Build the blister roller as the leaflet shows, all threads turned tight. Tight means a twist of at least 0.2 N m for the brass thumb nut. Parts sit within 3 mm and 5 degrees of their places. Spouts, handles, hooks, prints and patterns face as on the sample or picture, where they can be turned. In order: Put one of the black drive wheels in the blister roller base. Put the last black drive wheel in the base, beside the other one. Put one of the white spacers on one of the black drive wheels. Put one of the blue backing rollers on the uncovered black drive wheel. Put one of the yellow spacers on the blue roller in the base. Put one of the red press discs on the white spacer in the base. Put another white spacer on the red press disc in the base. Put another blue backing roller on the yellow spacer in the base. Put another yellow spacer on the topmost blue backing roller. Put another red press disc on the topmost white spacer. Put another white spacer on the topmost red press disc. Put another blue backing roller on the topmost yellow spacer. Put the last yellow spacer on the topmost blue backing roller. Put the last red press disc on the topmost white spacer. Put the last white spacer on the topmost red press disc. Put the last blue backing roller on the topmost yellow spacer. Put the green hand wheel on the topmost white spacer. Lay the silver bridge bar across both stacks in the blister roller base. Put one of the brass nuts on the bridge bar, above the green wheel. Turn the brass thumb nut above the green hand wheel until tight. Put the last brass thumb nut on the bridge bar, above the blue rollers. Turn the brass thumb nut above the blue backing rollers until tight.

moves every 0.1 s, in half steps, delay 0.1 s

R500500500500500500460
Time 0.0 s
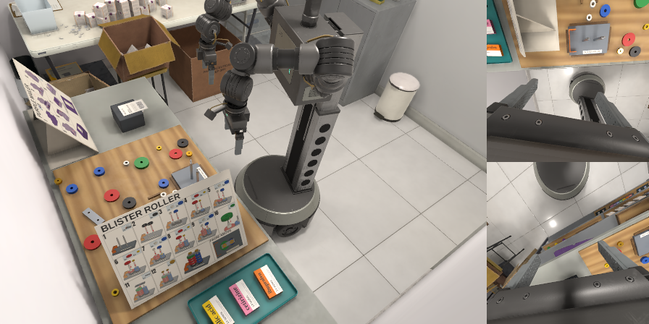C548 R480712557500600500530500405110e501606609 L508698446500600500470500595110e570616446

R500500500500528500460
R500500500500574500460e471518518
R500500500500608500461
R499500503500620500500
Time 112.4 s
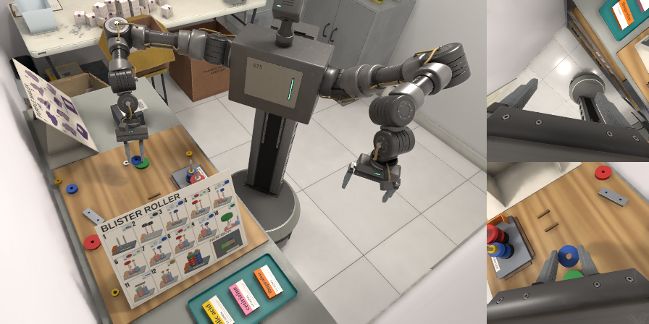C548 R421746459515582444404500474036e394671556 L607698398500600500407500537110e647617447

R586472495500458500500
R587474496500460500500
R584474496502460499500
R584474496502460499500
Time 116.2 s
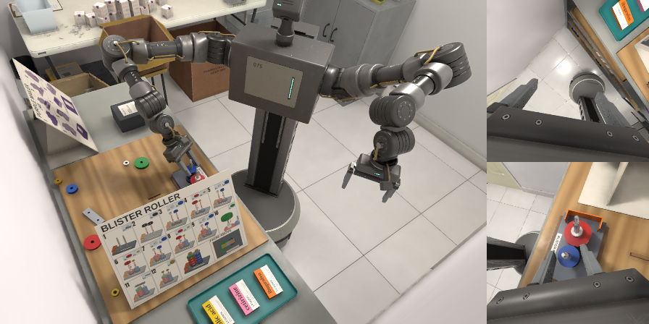C548 R473753458551582475456500410046e401670520 L608698398500600500407500537110e647616446

R500478500
R500452500
R501428502
R496420501499502498500
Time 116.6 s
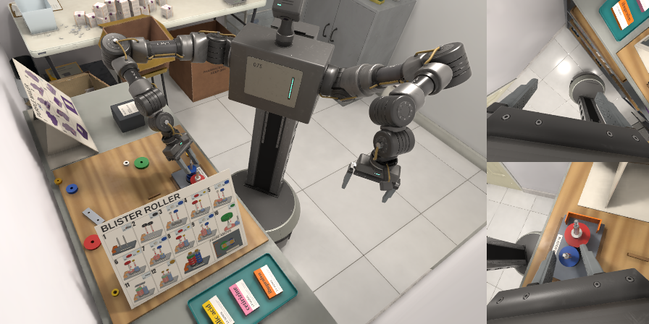C548 R472748458551582475456500410046e401668521 L607698398500600500407500537110e647616446

R487432502
R465454505501510497483
R431472506499520496500e484494565
R402488509497528495500e478508588
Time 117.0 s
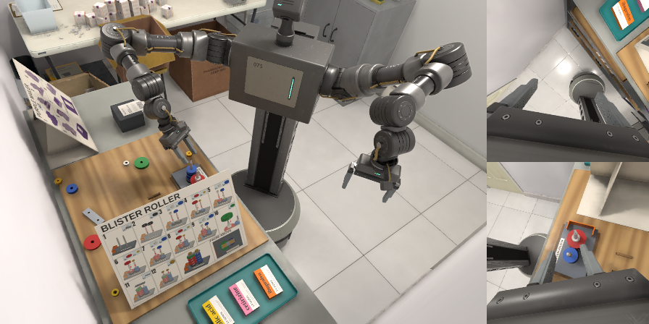C548 R470735458551582473454500411046e400662527 L608698398500600500407500537110e647616446

R387496512495530493500e479518594
R384502511495532493500
R384506511494532495500
R381510511495534496500
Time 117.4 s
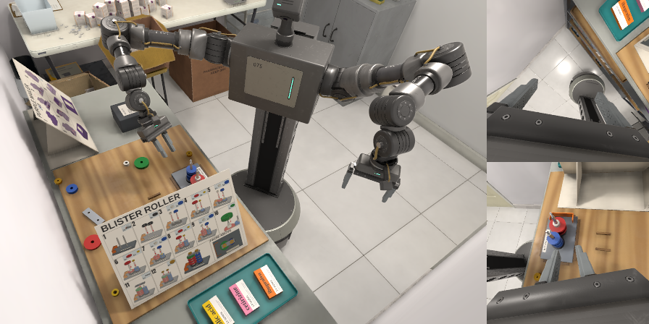C548 R452733459549579463439500421029e395664545 L607698398500600500407500537110e647616446

R383512510495532496500
R383514510495534496500
R381518511492534496500
R383520512492534496500
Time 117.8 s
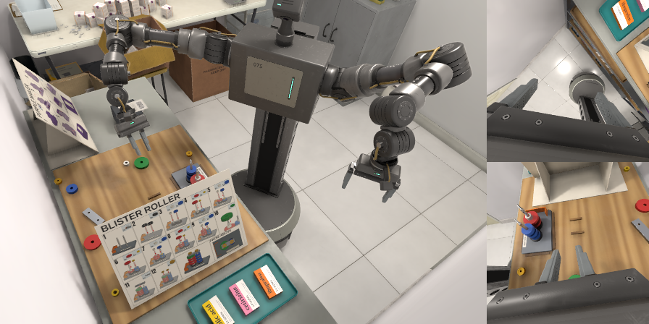C548 R425735461540575448421500439029e394671559 L608698398500600500407500537110e647616446

R383522512493532497500
R387526512493532497517
R393530510493530497500e503510522
R414534508494526499500
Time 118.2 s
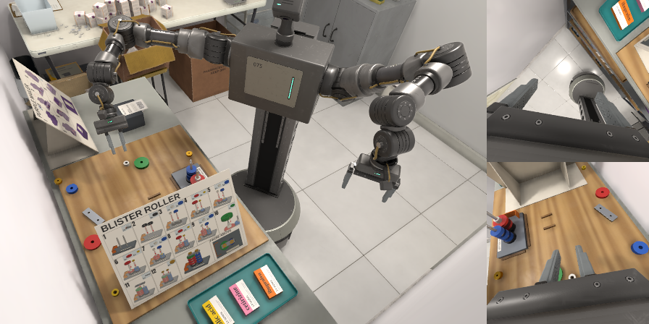C548 R404739463531572438410500456029e395675568 L607698398500600500407500537110e647616446

R443530505497516499494
R473524504498508501500
R491510501
hold
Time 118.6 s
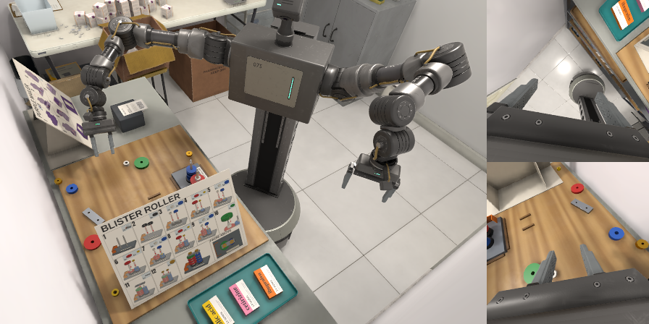C548 R389746464522570432405501469046e395677569 L607698398500600500407500537110e647616446

hold
hold
hold
B501500504
B505500516
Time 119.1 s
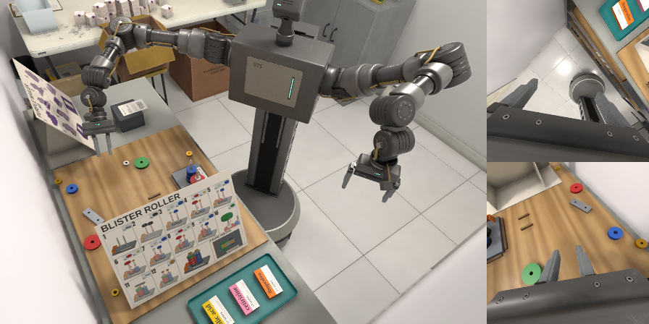C548 R388746465521569431405500470030e395677569 L607698398500600500407500537110e647616446

B510500534
R503500493 L503502498 B515501551
R505500489 B519501563
L507504495 B521501567
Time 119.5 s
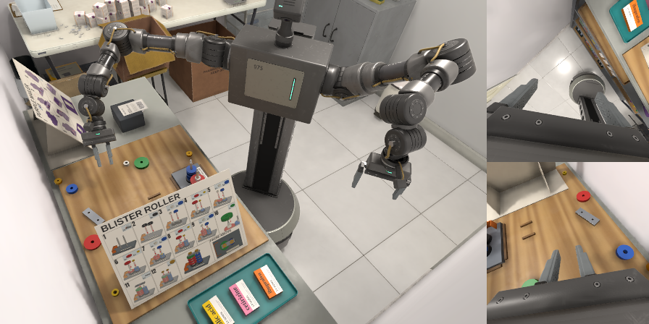C548 R395746448527569433408500462030e392677552 L619697401500600500404500529110e654616451

B520501567
B518501562
B515501552
B511501537
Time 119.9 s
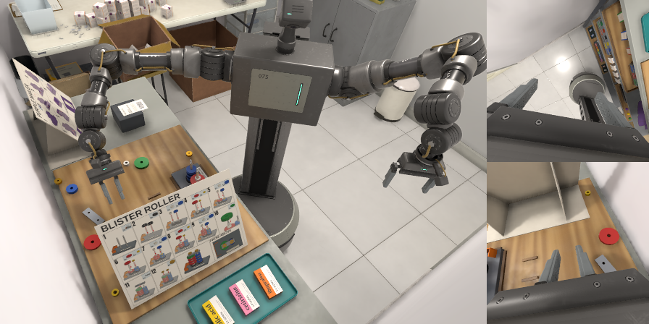C548 R413746414538570439415500447030e392677512 L641698405500600500401500512110e669616464

R497500502 L498498501 B506500519
L496498501
R495500506
hold
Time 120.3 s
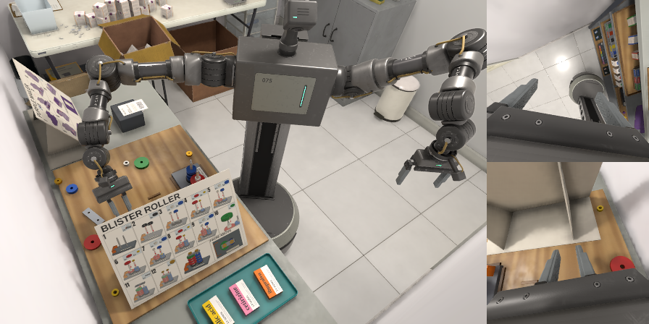C548 R424746397543570443421500439030e394677498 L653698410500600500400500503110e673616469

hold
hold
hold
hold
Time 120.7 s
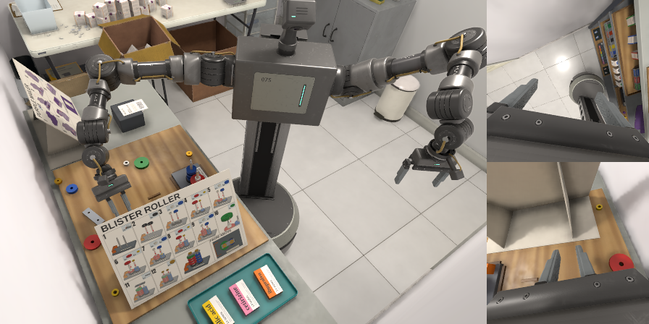C548 R423746398543569443420500440030e394677499 L652698410500600500400500503110e673616469

hold
R497494488503500501500
R494486470
R485480442504502502500
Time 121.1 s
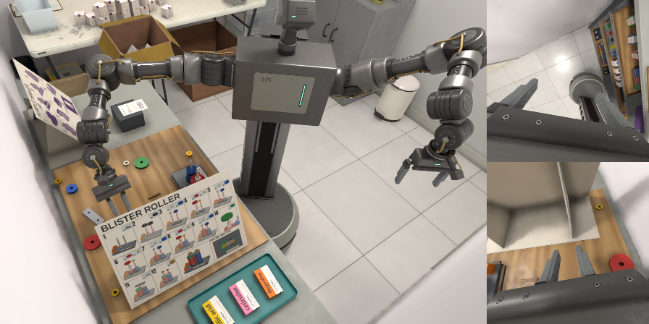C548 R423746398543570443420500439030e394677498 L652698410500600500400500503110e673616469

R474484423505504504500
R464506408500506500500
R463532404495508496500
R475552403492510496500
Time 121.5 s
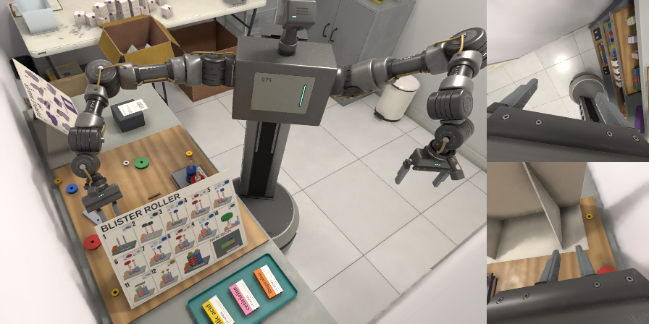C548 R419743383541571444419500441030e398675484 L652698410500600500400500503110e673616469

R493556401491510497500
R513552399493512497500
R525546398494514499500
R533536400497514499500
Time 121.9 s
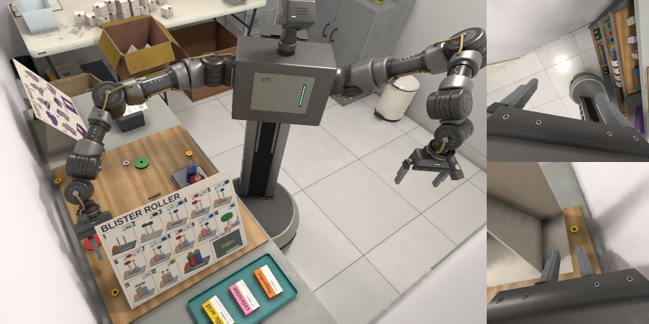C548 R417754364540568438416500446030e407683466 L652698410500600500400500503110e673616469

R532530408498514501500
R528520428500512500500
R518512452
R509506477500504500500
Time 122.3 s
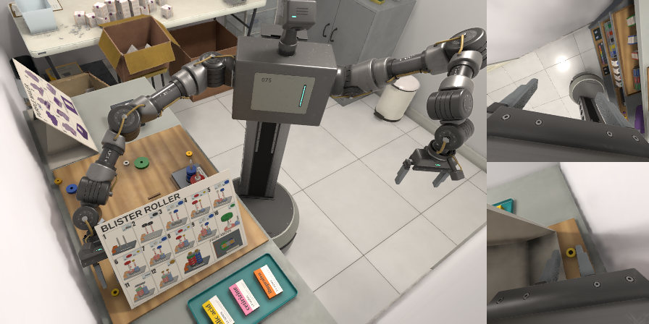C548 R423760347535567434412500453030e422691450 L652698410500600500400500503110e673616469

hold
R498500501498502501500
hold
hold
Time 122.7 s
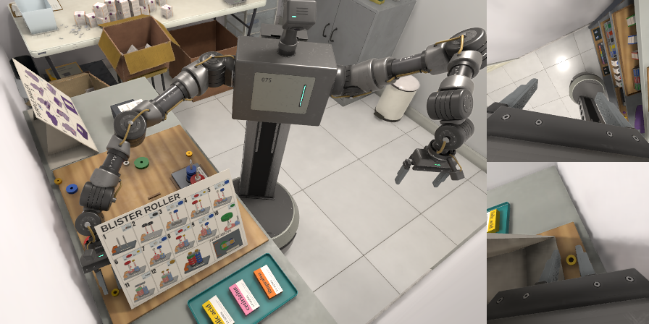C548 R424761343533567434411500455030e425693448 L652698410500600500400500503110e673616469

hold
R500510500
R500522500
R500530500
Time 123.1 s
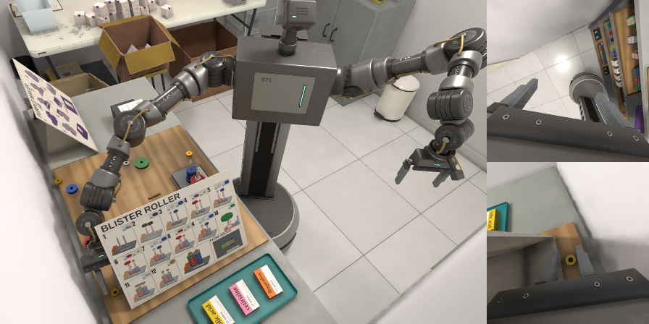C548 R424762343533567433410500456030e425693448 L652698410500600500400500503110e673616469

R499530498
R500526500
R502518499
hold
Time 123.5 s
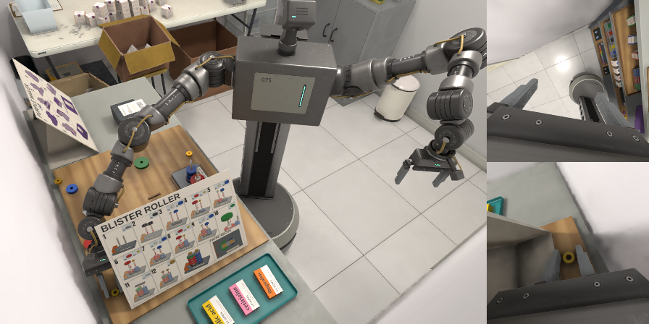C548 R424767343533567433410500455030e428698446 L652698410500600500400500503110e673616469

hold
hold
R498500501500500500470
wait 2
R500500500
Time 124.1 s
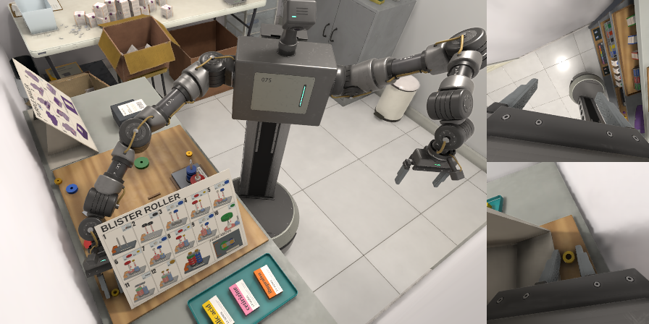C548 R424768343533567433410500455026e429699446 L652698410500600500400500503110e673616469

hold
hold
R499494503
R496486508501498502500
R488478528501492502500
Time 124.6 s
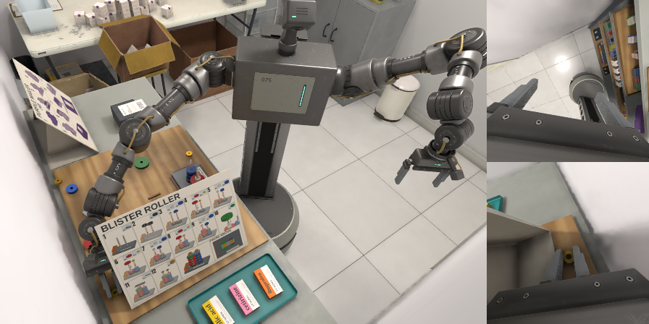C548 R424768343533567433410500455020e428698446 L652698410500600500400500503110e673616469

R480474560502484499500
R477470591502476499500
R485466609500468500500
R501462615500462500500
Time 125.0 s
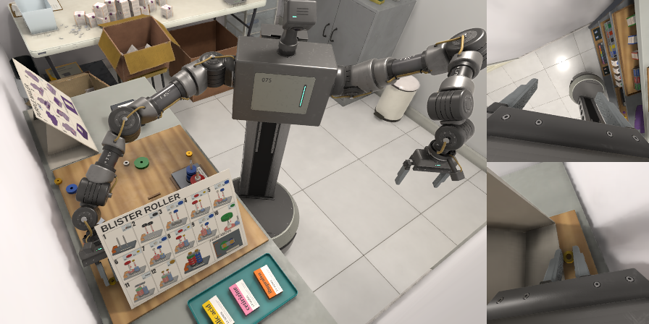C548 R421763353539567437415500448020e418692454 L652698410500600500400500503110e673616469

R516460615502458499500
R530460611502458499500
R538462609502458499500
R546462607502458499500
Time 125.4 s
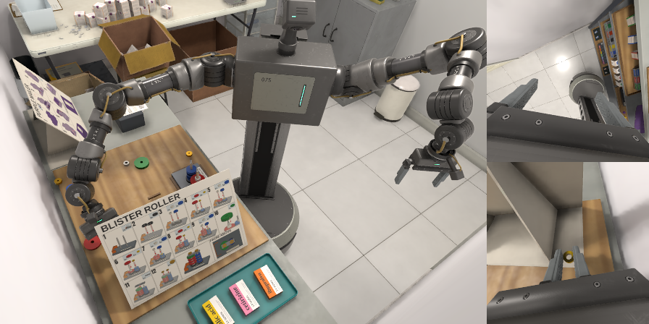C548 R422756375553567449431499427020e405682470 L652698410500600500400500503110e673616469

R551462606502456499500
R556462603501456497500e481476547
R559464600502458499500e482480544
R562464598502458499500e487484538
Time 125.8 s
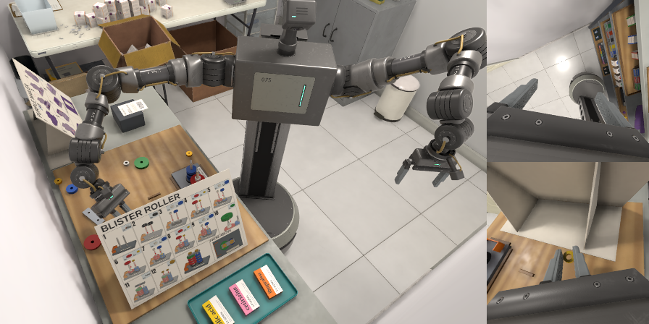C548 R432748396566567466454500411020e399675481 L652698410500600500400500503110e673616469

R565466599502456499500e490490531
R568466599502456499500e490492528
R570468600500458500500e493490529
R573468600500458500500
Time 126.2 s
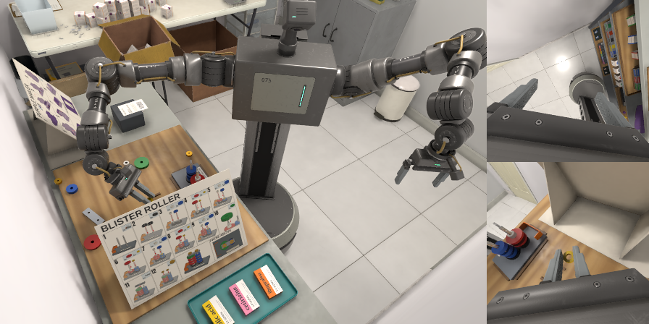C548 R444742416573567486481500402020e397673489 L652698410500600500400500503110e673617469

R575472599502460499500
R575472599502460499500
R575476599502460499500
R571482597502464499500
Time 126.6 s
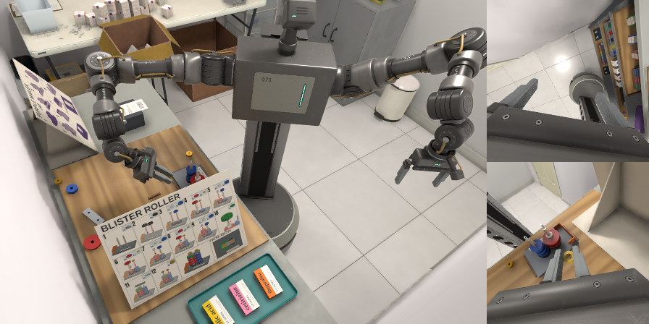C548 R456736433574567503505500400020e395671494 L652698410500600500400500503110e673616469

R567490597502466499500
R552498583502474499500
R533506562502484499500
R516508538
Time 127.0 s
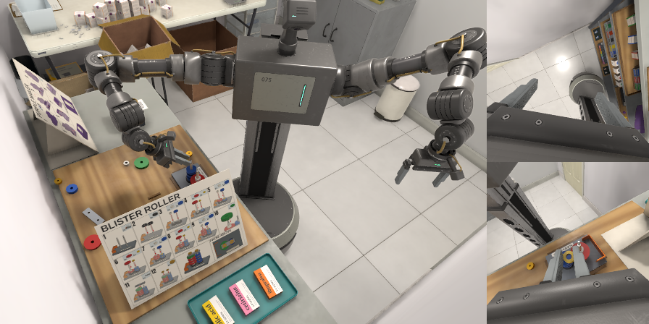C548 R471734454571567522530500405020e395672497 L652698410500600500400500503110e673616469

R506504515500498500500
hold
hold
hold
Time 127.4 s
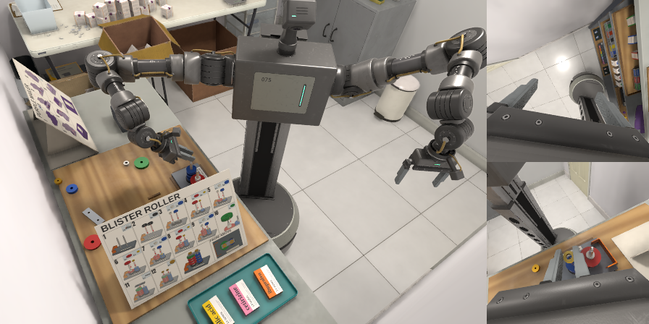C548 R473735459570567524533500405020e394673499 L652698410500600500400500503110e673616469

R500504500
R499508498
R500514500
R500516500
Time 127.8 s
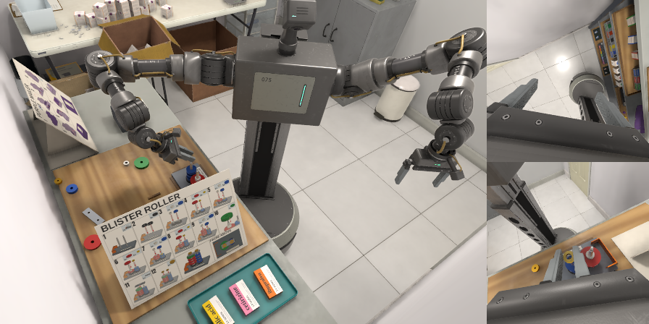C548 R473735459570567524533500405020e394673498 L652698410500600500400500503110e673616469

R500522500
R500526500
R500530500
R500532500
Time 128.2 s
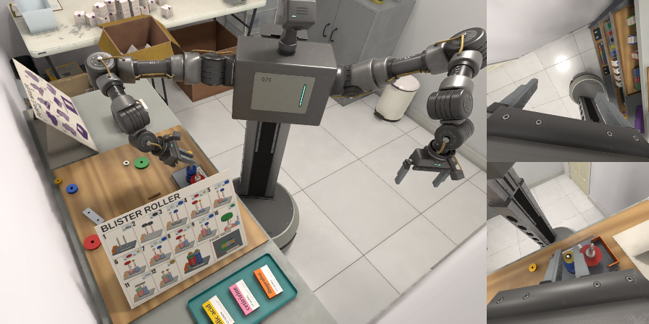C548 R473739459570567524533500406020e394674497 L652698410500600500400500503110e673616469

R500534500
R500536500
R500530500
R500520500
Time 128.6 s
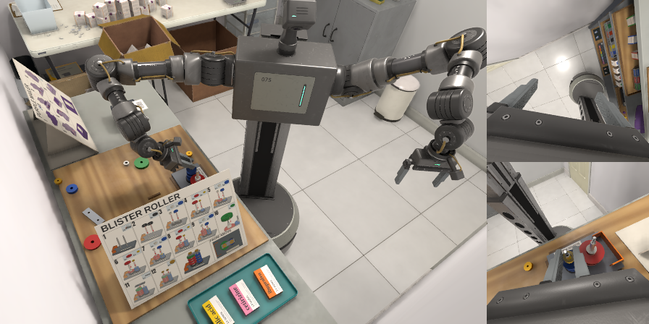C548 R473746459570567525533500406020e395675495 L652698410500600500400500503110e673616469

R498510501
hold
R500500500
hold
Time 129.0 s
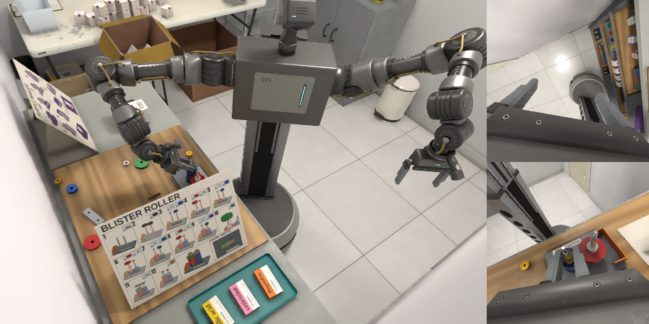C548 R472749459570567524533500405019e395676494 L652698410500600500400500503110e673616469

hold
R500500500500500500510
hold
hold
hold
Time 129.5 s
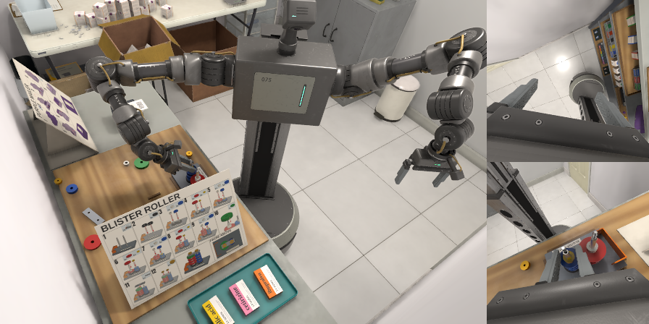C548 R473749459570567524533500405029e395676494 L652698410500600500400500503110e673616469

R500490500
R500476500
R500452500
R501432502
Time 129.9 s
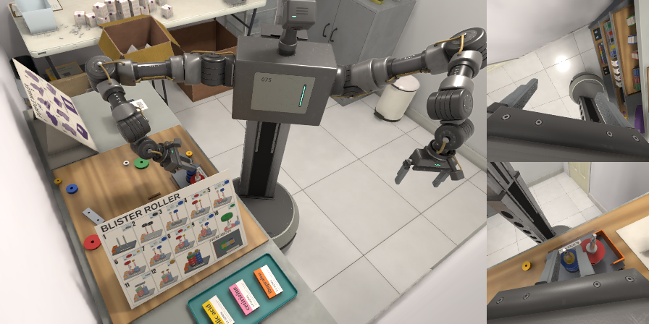C548 R472746459570567524533500405029e395676495 L652698410500600500400500503110e673616469

R499428491500506500540
R495442475498516501500
R491464451499526503500
R485486428501534504500
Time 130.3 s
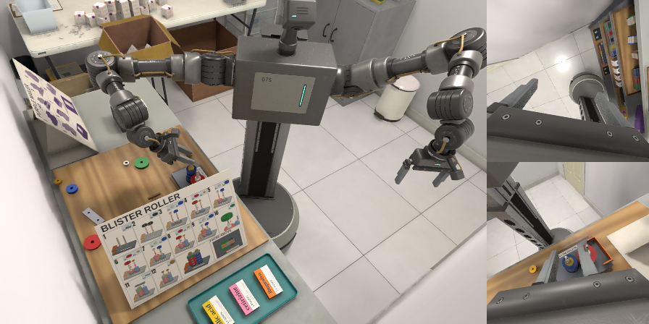C548 R472733456571568519526500403043e394674499 L652698410500600500400500503110e673616469

R479506413499540506500
R480522410499542506500
R480532414499540506500
R483542425501538504500e506500481
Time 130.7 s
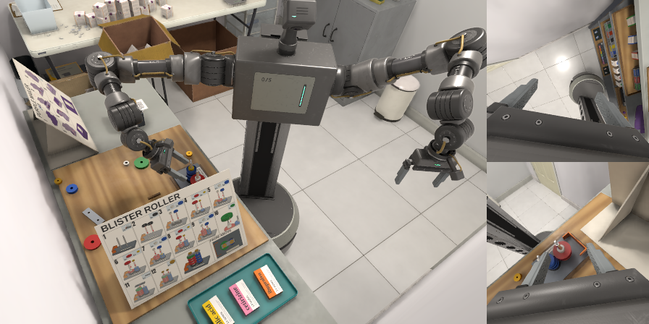C548 R468735439571570500499500400069e394674498 L652698410500600500400500503110e673616469

R487544441501534504500
R491538465501526504500
R494526485499516503500
R498514497
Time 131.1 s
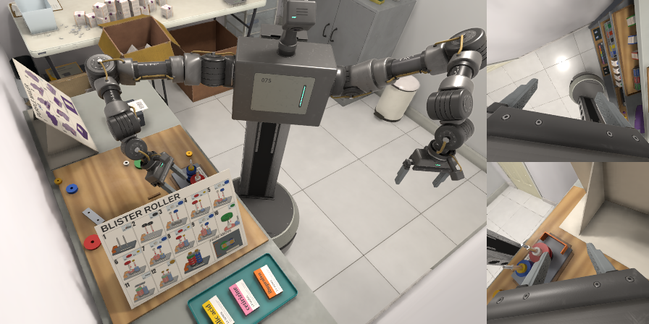C548 R466742429568572487480501402069e395674495 L652698410500600500400500503110e673617469

hold
hold
hold
B500500496
B500500486
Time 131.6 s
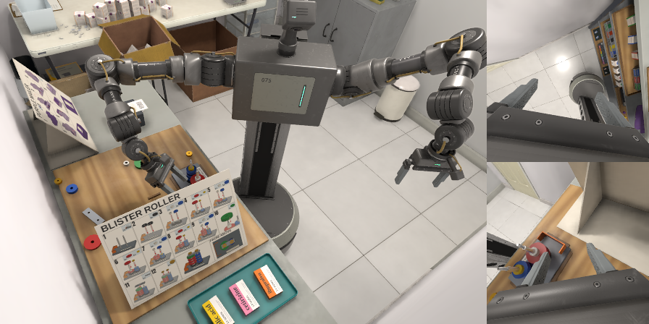C548 R466744428567572485477500403069e395675496 L652698410500600500400500503110e673617469

B500500471
R497500502 L497498499 B500500455
L494498499 B500500442
B500500432
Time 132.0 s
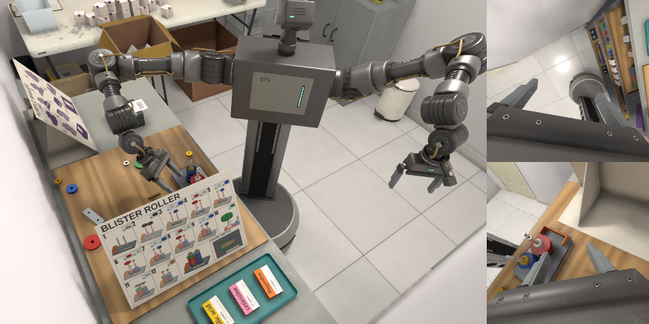C548 R459744435566573480470500404069e392675507 L643698403500600500401500511110e668617461

R497500502 L496500501 B500500428
B500500425
L500500500 B500500426
B500500431
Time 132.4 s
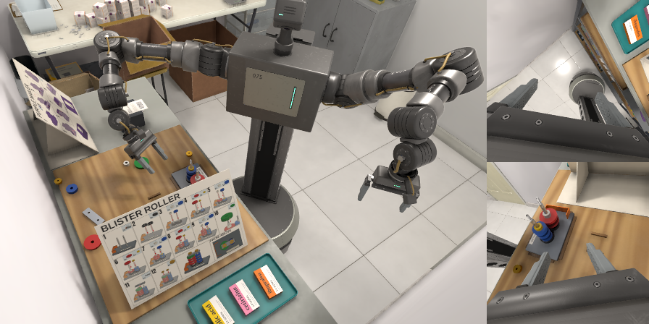C548 R440744457560572467451500413069e390675541 L614698387500600500405500531110e650617438

B500500439
R502500499 B500500451
L504500499 B499500465
B499500481
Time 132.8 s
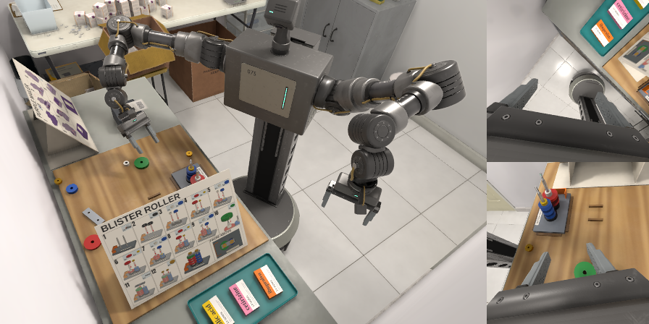C548 R428744478554572456437500423069e394675570 L586698379500600500412500547110e631616422

R503498498 L507500500
R502498496
R502500496
hold
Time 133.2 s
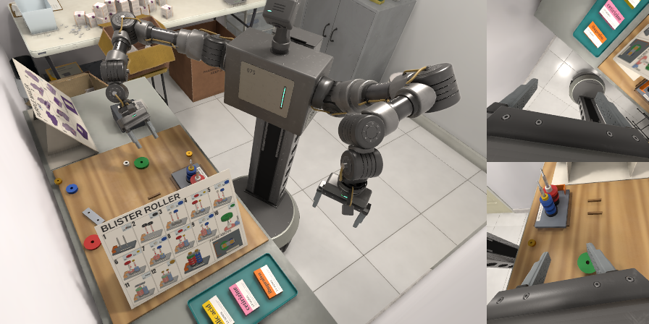C548 R427744482552572455434500425069e396675575 L582698378500600500414500550110e628616420

hold
hold
hold
hold
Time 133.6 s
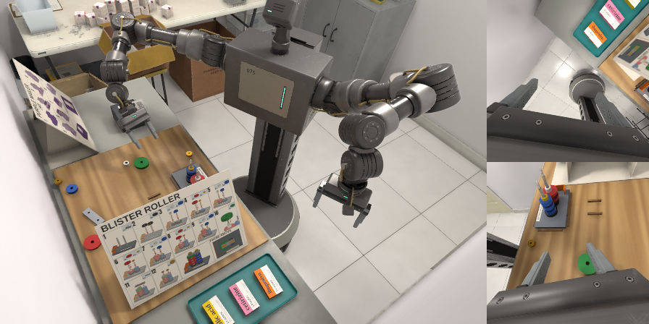C548 R427744482552572455434500425069e396675575 L582698378500600500414500550110e628616420

hold
R497492488500504500500
R491486472501510502500
R480486446501522502500
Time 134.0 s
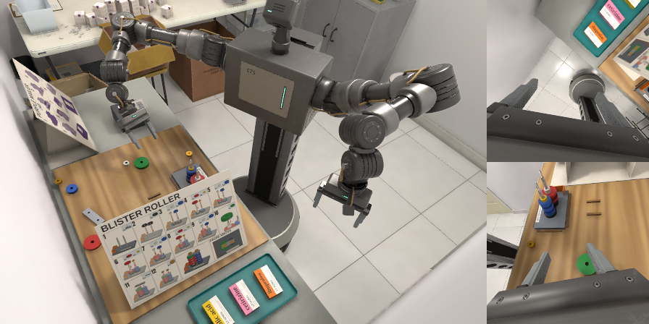C548 R426743480551572454433500426069e396675574 L582698378500600500413500550110e628617420

R472492420502532503500
R467500402504538502500
R462504395504540502500
R461508393502540503500e491488416
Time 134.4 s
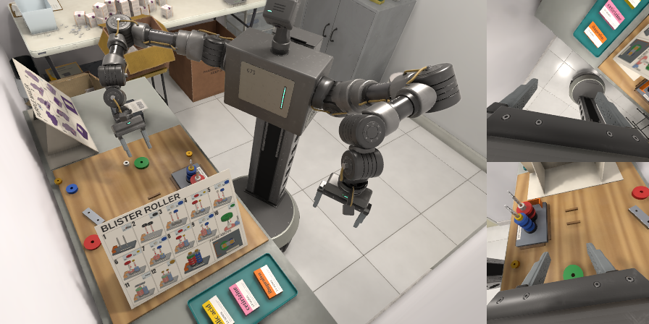C548 R421742464539574446419501442069e394673565 L582698378500600500413500550110e628616420

R461510393502540503500
R462512395504542502500
R463516397504542502500
R462518395504542502500
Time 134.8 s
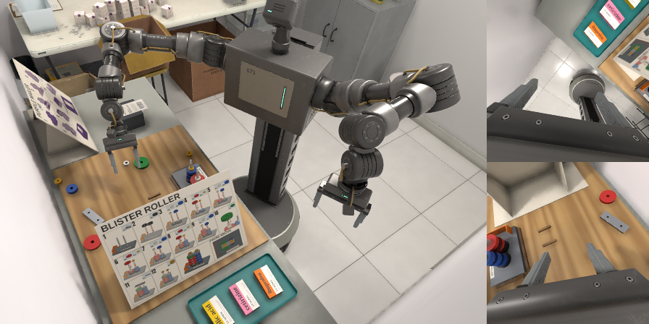C548 R415744446525576440407501463069e393672547 L582698378500600500414500550110e628616420

R461518396504540502500
R461518396504540502500e522502390
R462520398504540502500e530500388
R462522395504542502500
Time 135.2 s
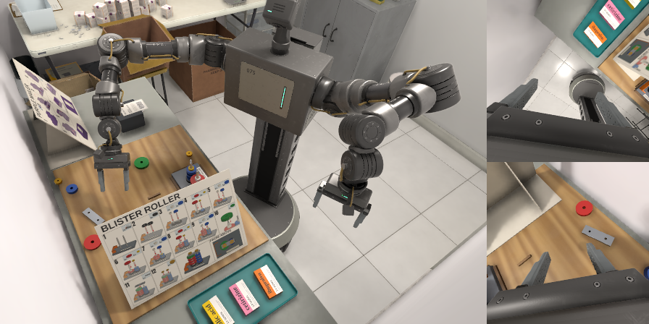C548 R407748423505578438400501493069e396673527 L582698378500600500414500550110e628616420

R462524395506542501500
R462528398506542501500
R462528398504542499500
R463532404503540501500
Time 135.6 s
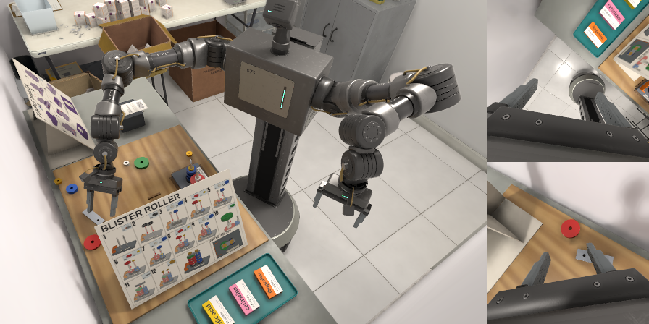C548 R399753402488581442402501521069e405675504 L582698378500600500413500550110e628617420

R466534412503536501500
R477534434503526501500
R485530460503516501500
R490518482501508502500
